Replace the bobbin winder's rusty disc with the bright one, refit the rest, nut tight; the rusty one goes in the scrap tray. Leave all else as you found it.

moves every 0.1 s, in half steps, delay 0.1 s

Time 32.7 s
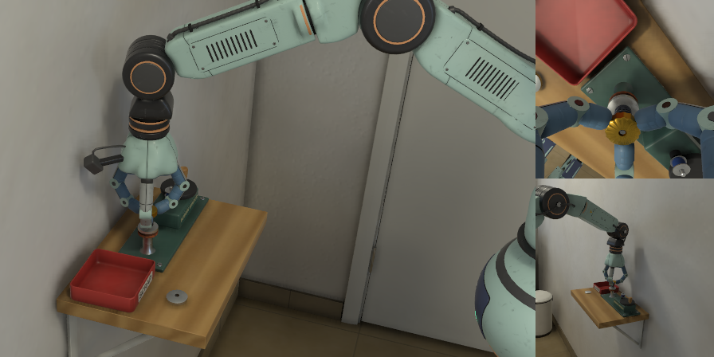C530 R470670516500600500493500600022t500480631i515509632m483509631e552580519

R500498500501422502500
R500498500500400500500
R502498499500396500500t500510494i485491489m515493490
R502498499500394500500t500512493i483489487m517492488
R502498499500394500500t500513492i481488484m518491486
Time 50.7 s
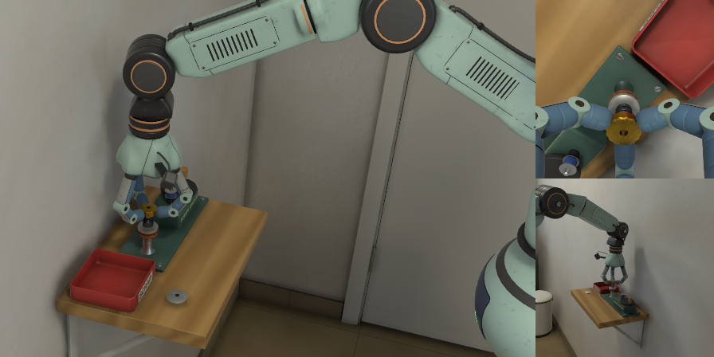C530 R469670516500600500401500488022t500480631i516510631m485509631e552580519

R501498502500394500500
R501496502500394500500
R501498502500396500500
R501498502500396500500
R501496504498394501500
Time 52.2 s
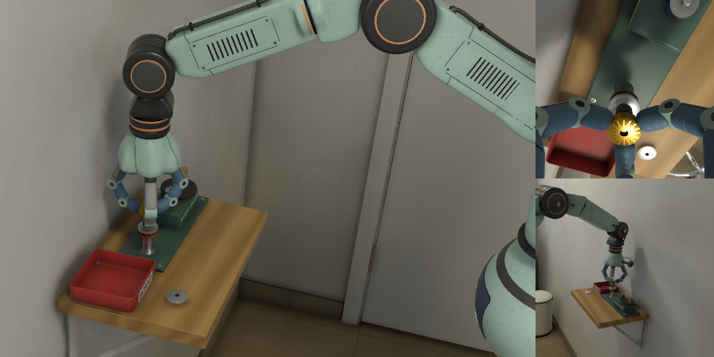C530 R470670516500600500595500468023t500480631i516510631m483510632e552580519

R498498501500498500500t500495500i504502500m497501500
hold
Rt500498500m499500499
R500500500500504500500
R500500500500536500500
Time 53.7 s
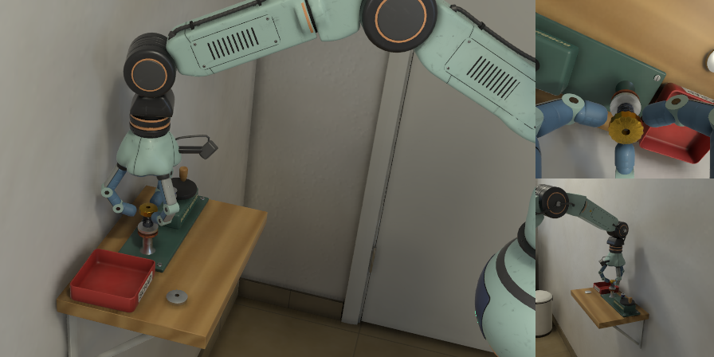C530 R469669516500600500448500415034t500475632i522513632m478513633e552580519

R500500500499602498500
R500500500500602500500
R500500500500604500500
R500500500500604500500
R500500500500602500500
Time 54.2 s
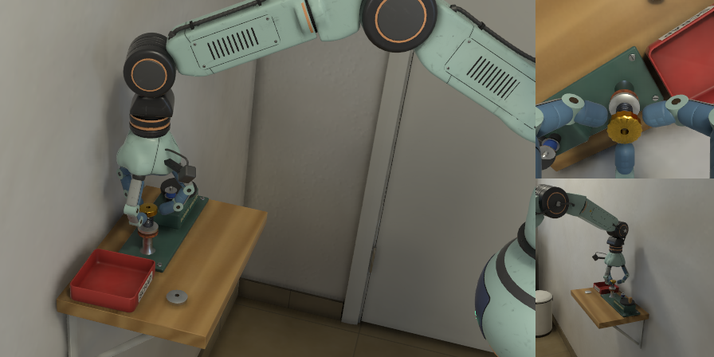C530 R470669516500600500400500494035t500475632i522513632m478513633e552580519

R500500500500602500500
R500500500500604500500
R500500500500604500500
R500500500500602500500
R500500500500602500500
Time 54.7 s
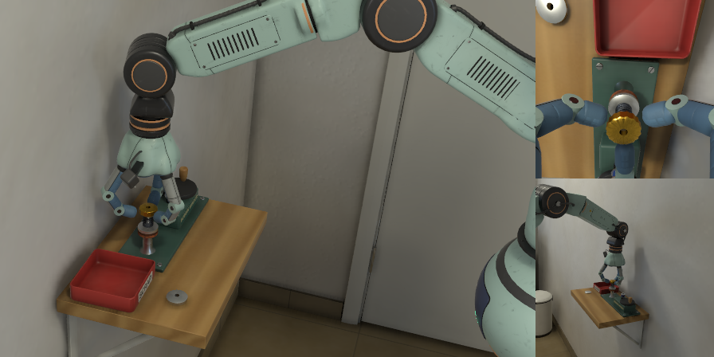C530 R470669516500600500438500579035t500475632i522513632m478513633e552580519

R500500500500602500500t500504500i497498500m503498500
R500500500500578500500t500505500i496498500m505497500
R500500500500548500500i496498500
R500500500500524500500t500499500i496497500m505497500
R500500500500510500500t500500499i499499499m502499498
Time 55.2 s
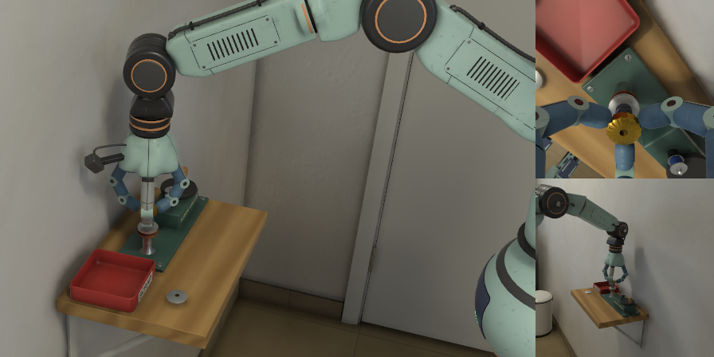C530 R470669516500600500494500600026t500479633i518510632m482511633e552580519

R500500500500504500500t500505497i494496496m507495495
R500500500500498500500t500510494i488493491m513492490
R500500500500464500500t500511494i486492490m515491489
R500498500500424500500t500507496i490495493m511494492
R500498500500402500500i491495494m511494493
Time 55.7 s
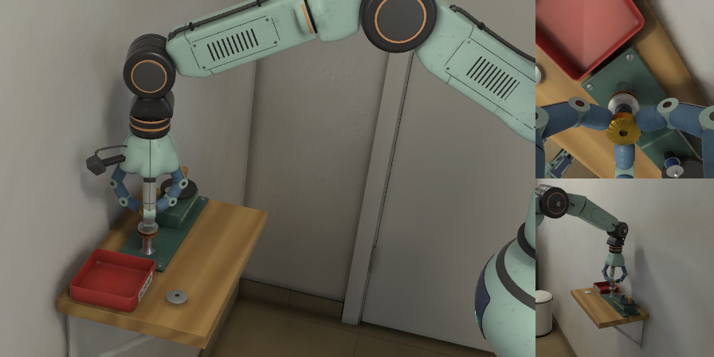C530 R470670516500600500478500598022t500480631i516509631m484509632e552580519

R500498500500394500500t500508496i489494493m512493492
R500498500500394500500t500509494i488493491m514492490
R500498500500394500500t500511494i486492490m515491489
R500498500500394500500
R501498502500394500500
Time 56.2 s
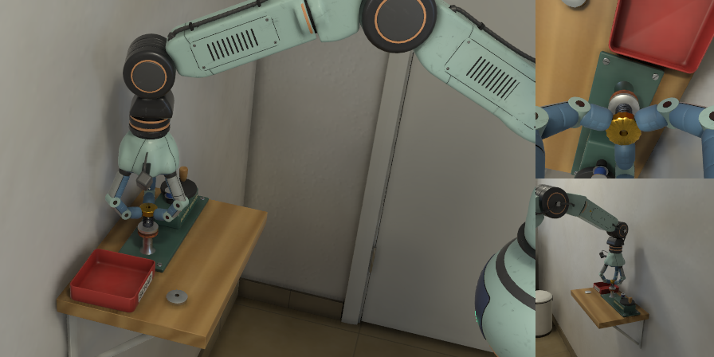C530 R469670516500600500404500527022t500480631i516509631m484509631e552580519

R501498502500394500500
R501498502500394500500
R501498502500394500500
R501498502500394500500
R501498502500392500500
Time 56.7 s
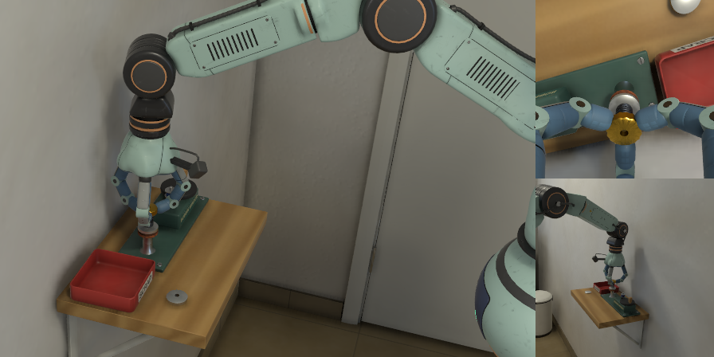C530 R470669516500600500424500435022t500481631i516509631m484510631e552580519

R501498502500394500500
R499498503500394500500
R499498503500394500500
R499498503500394500500
R499498503500396500500
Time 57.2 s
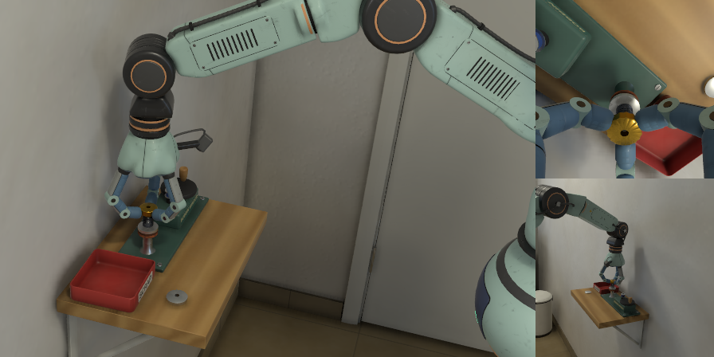C530 R470669516500600500513500401022t500481631i516509631m484510631e552580519

R499498503498394501500
R499498503498394501500
R499498503500394500500
R499498503501398502500t500508495i488493492m513492491
R499498503501426502500t500504498i494497497m506496497
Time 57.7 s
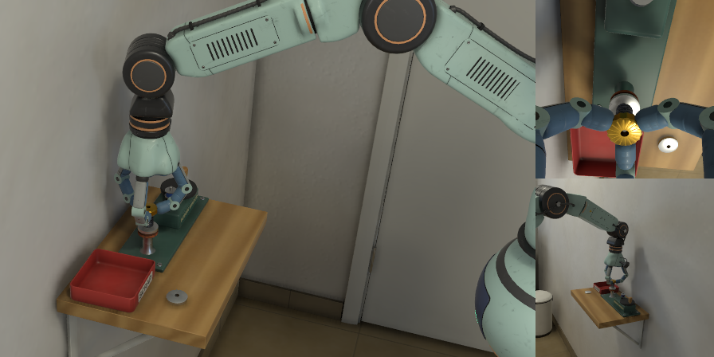C530 R470669516500600500589500455022t500481631i516510631m484510632e552580519

R499498503500464500500t500499500i501500500m499500500
Rt500497500i502501500m498501500
Rt500495499i504502499m497502499
R498500501500500500500
Rt500498500i502501500
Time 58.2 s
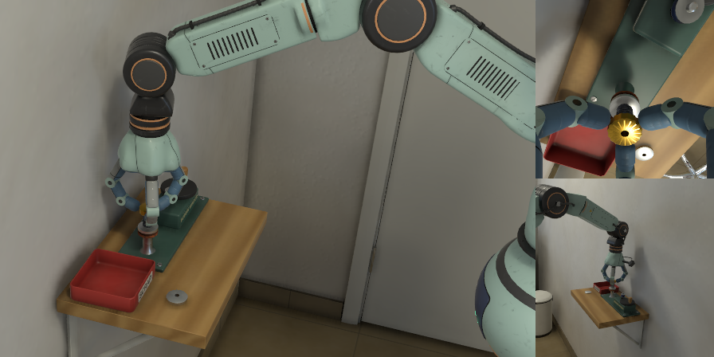C530 R469669516500600500595500470031t500476631i519512631m480512632e552580519

R500500500500502500500
R502500499500534500500t500500501i501500501m499501500
R500500500500576500500t500499501i501500501
R500500500500598500500i502500501m498500501
R500500500500604500500
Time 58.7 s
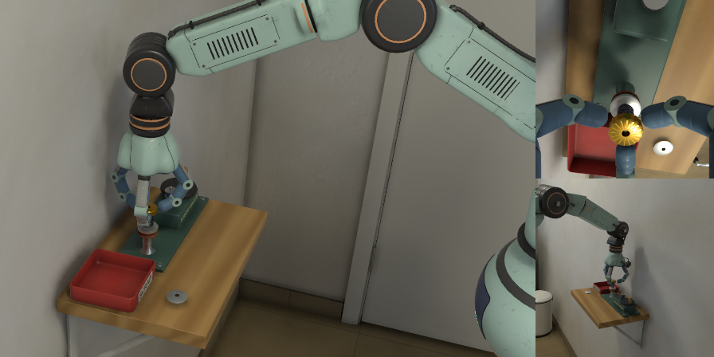C530 R470669516500600500572500431033t500475632i521512632m479513632e552580519

R500500500500604500500
R500500500500604500500
R500500500499604498500
R500500500499604498500
R500500500500602500500
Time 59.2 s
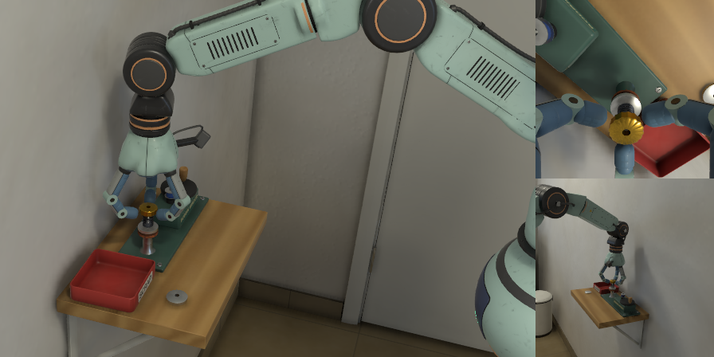C530 R470669516500600500483500401034t500475632i522512632m478512632e552580519

R500500500500602500500
R500498500500602500500
R500500500500604500500
R500500500500604500500
R500500500500602500500
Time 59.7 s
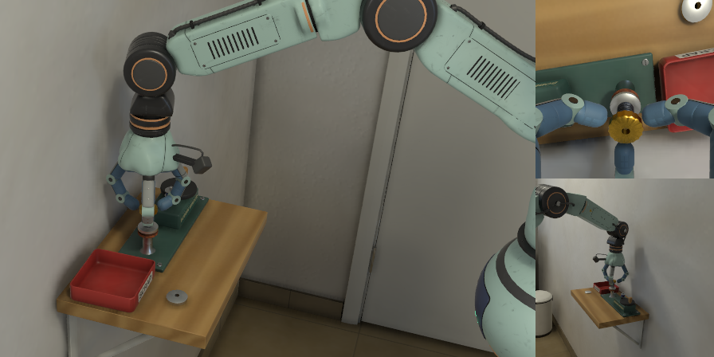C530 R470669516500600500414500449034t500475632i522512632m478512632e552580519

R500498500500602500500
R500500500500602500500
R500500500500602500500
R500500500500604500500
R500500500500604500500
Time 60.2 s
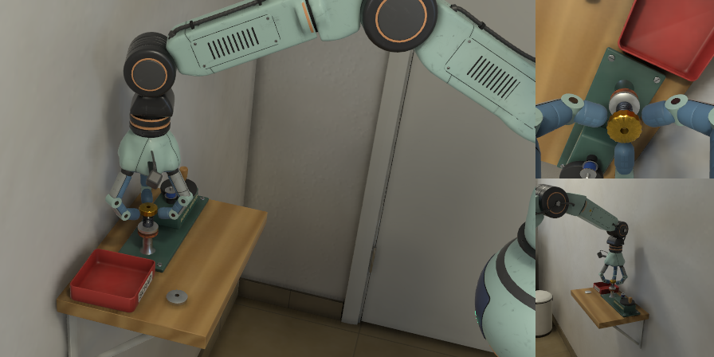C530 R470669516500600500413500549034t500475632i522512632m478512632e552580519

R500500500498604501500
R500500500498602501500
R500498500500602500500t500504500i497499500m503499500
R500500500500580500500t500505500i496498500m504498500
R500500500500548500500m504498500
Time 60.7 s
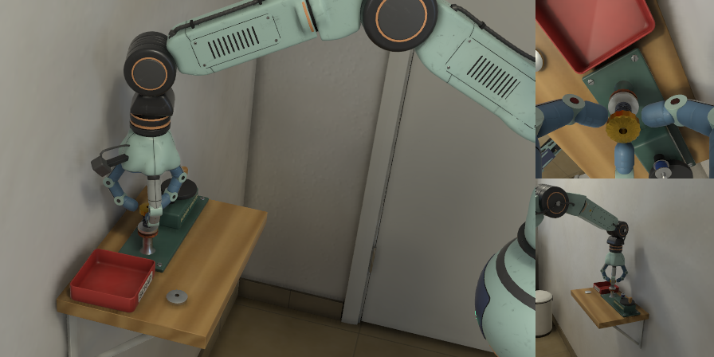C530 R470669516500600500484500599030t500478632i520511632m480512633e552579519

R500500500500522500500t500503500i496498500m504498500
R500500500500510500500t500499500i499500500m501499499
Rt500503497i494497496m506496495
Rt500508494i488493491m512493491
R500500500500466500500t500512493i485491489m516491489
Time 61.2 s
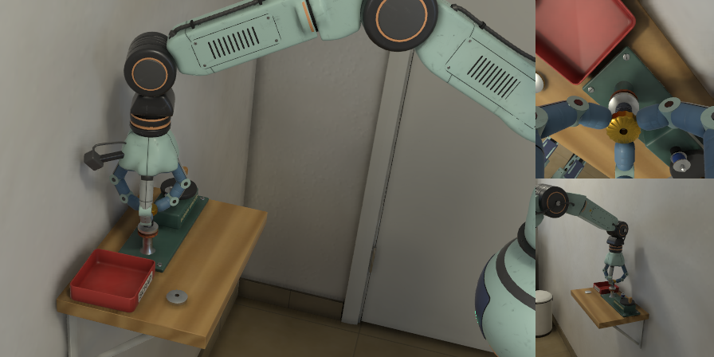C530 R470669516500600500496500600024t500479631i516510631m483510631e552579519

R500496500500422500500
R500496500500398500500i487492491m514492491
R500496500500394500500
R500496500500394500500
R500494500500394500500m514492490
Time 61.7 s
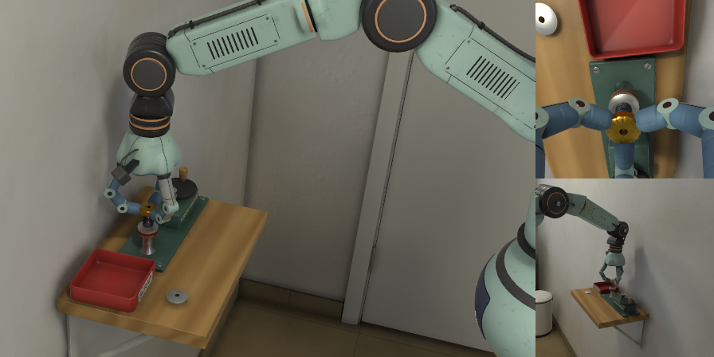C530 R469669516500600500421500562021t500480631i516509631m484509631e552580519

R500494500500392500500
R501494502501394502500
R501494502501394502500
R501494502500392500500
R501494502500394500500
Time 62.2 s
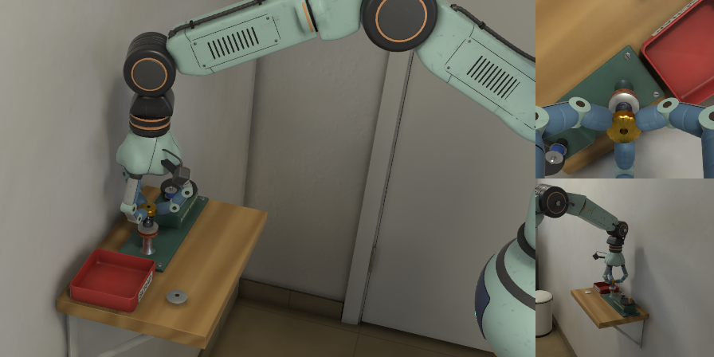C530 R469669516500600500406500467021t500480631i516509631m484509631e552580519

R501492502500394500500
R501492502500392500500
R501492502500394500500
R499492503500394500500i486491489
R499490503498394501500
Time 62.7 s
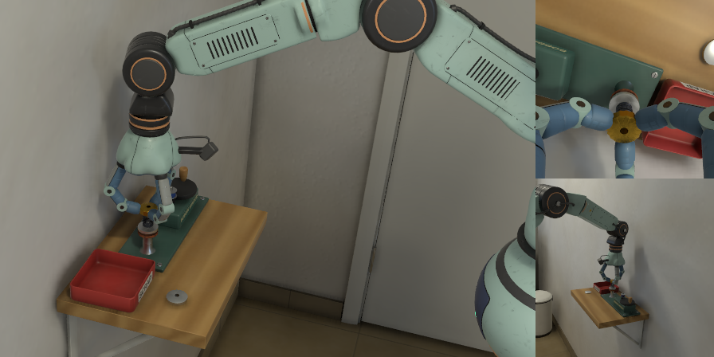C530 R470669515501600500476500403021t500481631i516509631m485509631e552580519

R499490503498394501500
R499490503501394502500
R499490503501392502500
R499490503500392500500
R499488503500394500500
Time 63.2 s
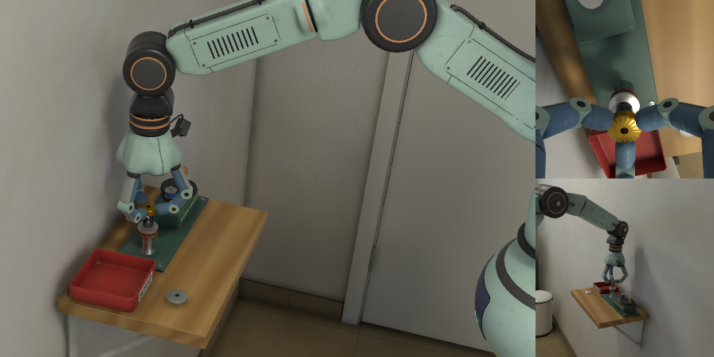C530 R470668516501600500568500427021t500481631i516509631m485510631e552580519

R499492503500398500500
R499498503500430500500
R500502500500472500500
Rt500509494i488492491m512491491
Rt500506496i492494494m508494494
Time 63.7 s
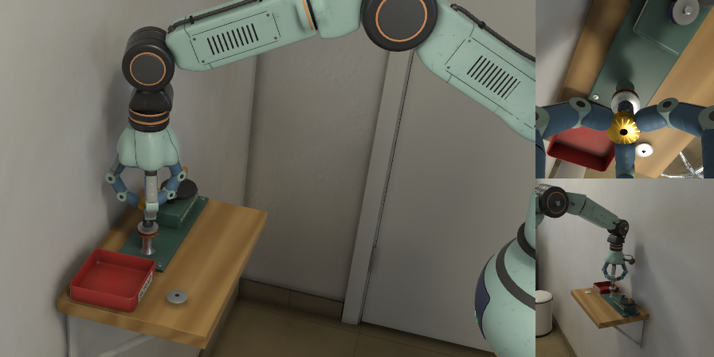C530 R469667516500600500595500470021t500480631i516509631m484509631e552579519

R500500500
R500484500
R500464500m508494495
R511456506
R526458516
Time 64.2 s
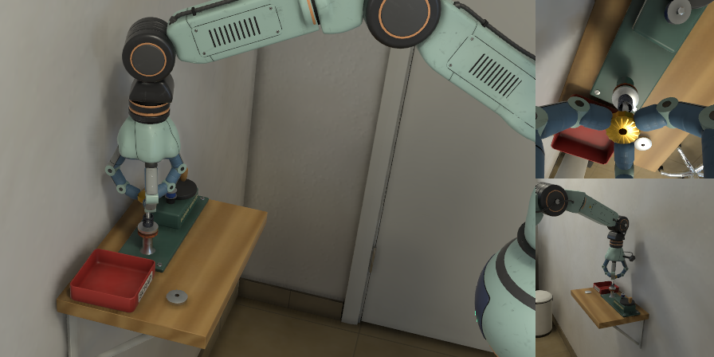C530 R470662516500600500595500470022t500480631i516508631m484509631e553578519

R545478532
R566500547500502500500
R578514556500504500500
R579516555t500509495i490494494m510494493
R579520555499504498500t500510494i488493492m512493492
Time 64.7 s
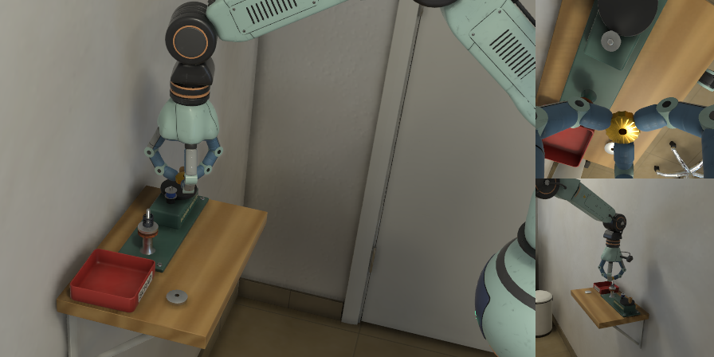C530 R487661528500600500595500468022t500480631i516508630m484509631e566562525

R579524555t500511493i487492491m513492490
R570538548500502500500
R558556539500502500500
R539574528t500510495i489493493m511492493
R521586515t500510494i488493492m512492492
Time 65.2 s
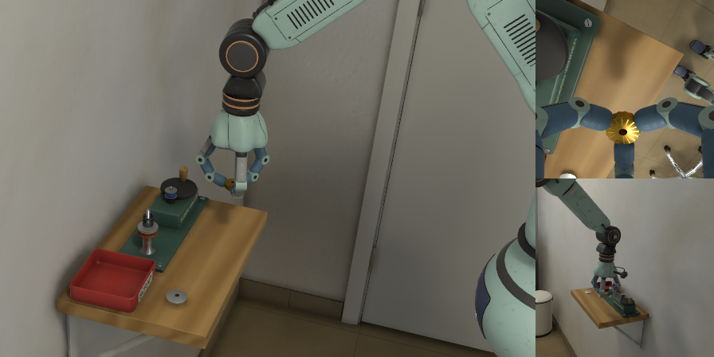C530 R504674540500600499594500466021t500480631i516508630m484508631e572557530

R509576505t500511494i487492491m513492491
R503558501
R500536500
R500522500t500509494i489493492m511493492
R500510500500502500500t500504498i495497497m505497497
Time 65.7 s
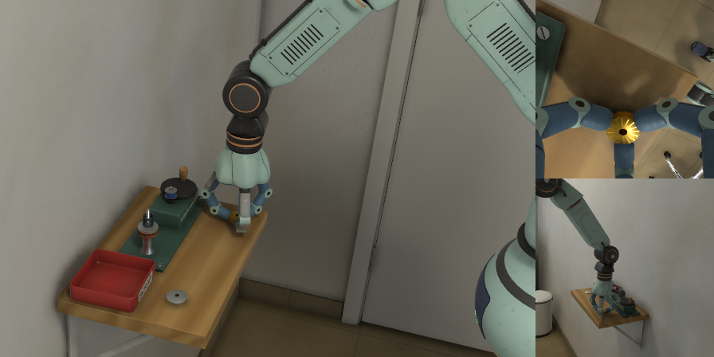C530 R505688541500600500594500466021t500480631i516508630m484509631e566563532

R500506500t500499500i501500500m499500500
Rt500497500i502501500m498501500
Rt500496500i503502500m497502500
hold
Rt500499500
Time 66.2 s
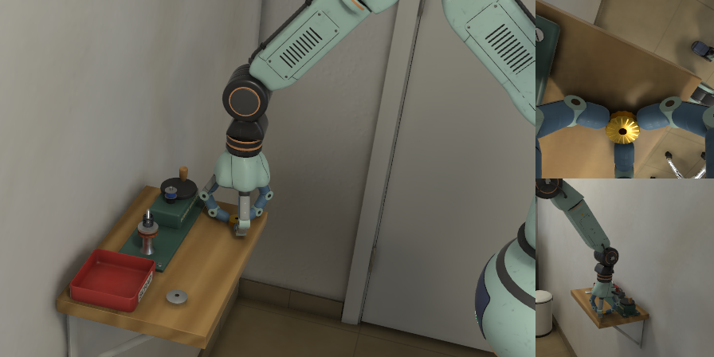C530 R505688541500600500594500465030t500476631i519510631m481511631e565564532

R500498500i502501501m498501501
R500482500t500500501i502501501m498501501
R500458500t500502501i500500501m501500501
R497432499i498499500m502499499
R494414496i499500501m501500501
R479412485500498500500t500502499i498499499m503499499
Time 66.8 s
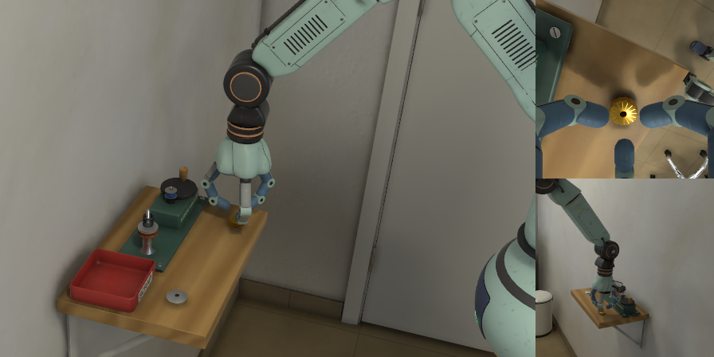C530 R505678541500600500594500465029t500477632i519511632m481511632e571558530

R461422472t500501501i500500501m500500501
R442442461502496499500t500500501
R427466451
R421482445500498500500
R420488443498498501500
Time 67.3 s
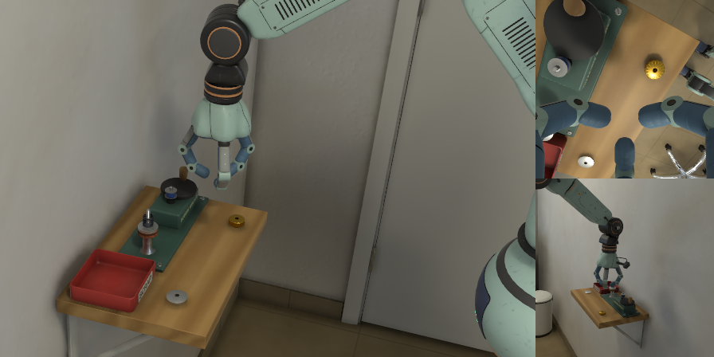C530 R491661531500600501594500467028t500478633i519511633m481511633e567561525

R420490443498496501500
R421494445
R436518456500498500500
R453546469
R474554484
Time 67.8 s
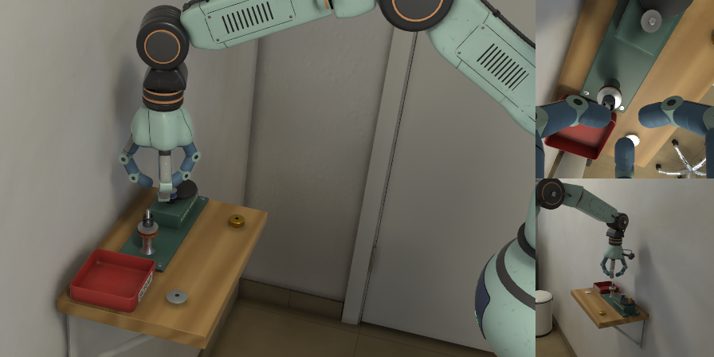C530 R472662517501600500595499469028t500478633i519511633m481511633e553577519

R491548495
R500534500
R502526499t500504500i497498500m503498500
R500514500t500505500i495498500m505498500
R500508500t500505500i495498500m505497500
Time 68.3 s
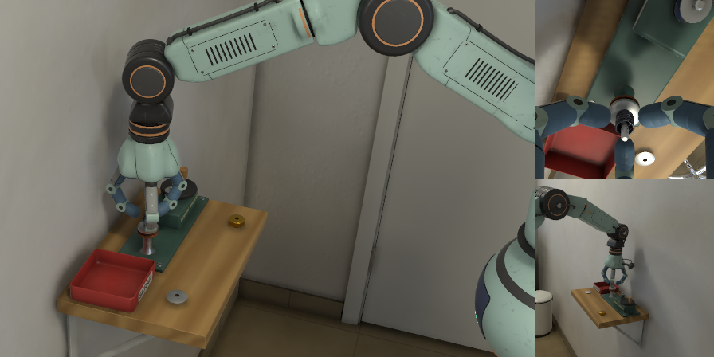C530 R470673516501600500595500469025t500480633i518510633m482510633e551581519

R500504500t500504500i495498500m505497500
R500502500t500504500i496497500
Rt500500499i499499499m502499499
Rt500502498i496497497m504498497
Rt500504496i493496494m508496494
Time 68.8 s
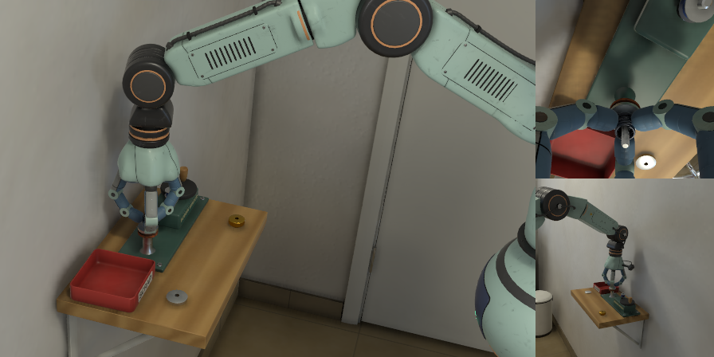C530 R470673516500600500595500469015t500484633i513508633m487507633e551582519

Rt500506496i491495494m508495494
R500498500i492496495
R500484500
R500464500
R500446500
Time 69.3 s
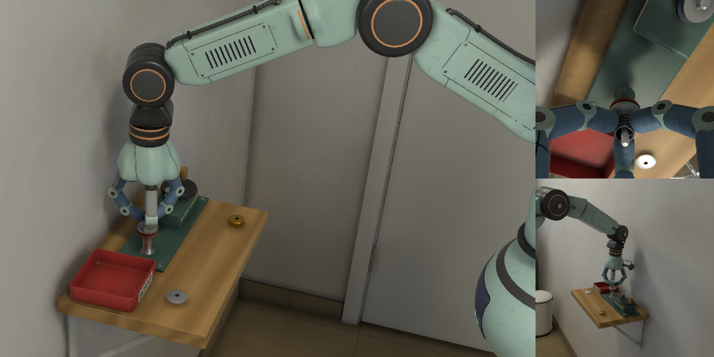C530 R470672516500600500595500469012t500485631i512507631m488506631e551581519

R500438500
R512446504
R527458509
R551484514
R571510522
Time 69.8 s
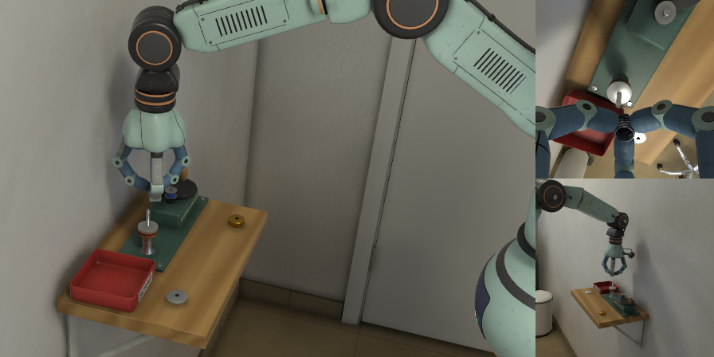C530 R473658517500600500595500469012t500485631i512507631m488506631e558570520

R583526526
R583532526
R573548523
R560564517
R541578512
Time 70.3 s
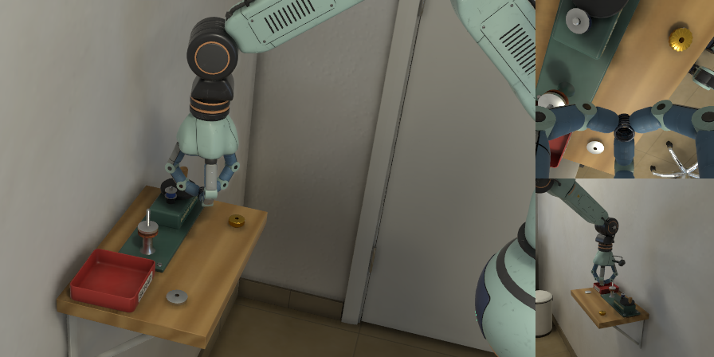C530 R494668523500600500595500470012t500485631i512507631m488506631e568560523

R522582506
R508572503
R503554501
R500534500
R500522500t500504498i494497496m506497496
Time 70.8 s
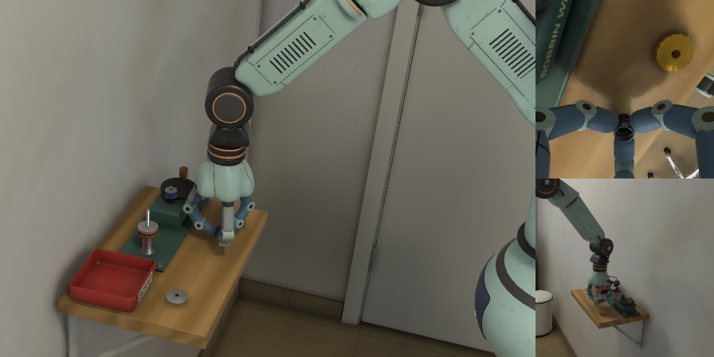C530 R499686525501600500595499470012t500485631i512507631m488506631e563565524

R500512500t500502499i497499498m503499498
R500506500t500499500i501500500m499500500
R499502498500502500500t500497500i502501500m498501500
Rt500495500i504502500m496502500
hold
